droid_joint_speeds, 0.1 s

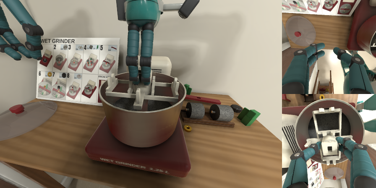R joints 97 39 -70 105 -89 92 99, 408 -18 197, 0 0 -100, -98 21 0, 33, tips 0 -25 144, 12 25 146, -12 26 146. L joints 90 75 -63 112 -82 93 -44, 438 243 244, 1 0 -100, -21 -98 0, 22, tips 0 20 146, 12 -19 147, -12 -19 146. Torso joints 465. Base. Head -2 32. Camera 197 -4 275, 85 -4 -53, -4 -100 0

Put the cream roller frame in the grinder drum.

[-0.08, -0.06, -0.09, -0.03, -0.10, -0.05, 0.05, 0.85, 0.000, 0.000, 0.000, 0.000, 0.000, 0.000, 0.000, 0.000, 0.000, 0.00, 0.00, 0.00, 0.01, 0.00, 0.00, 0.00, 0.83, 0.000, 0.000, 0.000, 0.000, 0.000, 0.000, 0.000, 0.000, 0.000, 0.000, 0.000, 0.000, 0.00, 0.00, 0.00]
